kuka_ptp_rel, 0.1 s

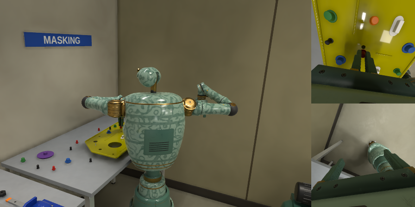R joints 134 100 -105 131 -137 145 -124, 284 -429 242, -1 0 -100, -98 -18 1, 110. L joints 92 42 -94 105 -126 101 -4, 468 186 104, -1 -1 -100, -58 -81 1, 12. Torso joints 336. Base. Camera -1403 291 794, 95 -20 -26, -20 -98 3

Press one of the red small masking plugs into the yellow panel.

R: PTP_REL {A1 0.00, A2 -0.03, A3 -0.04, A4 -0.06, A5 0.02, A6 -0.06, A7 0.01}
L: PTP_REL {A1 -1.38, A2 -0.44, A3 -0.31, A4 -0.59, A5 -0.70, A6 -1.27, A7 0.58}
L: GRIP(0.0)
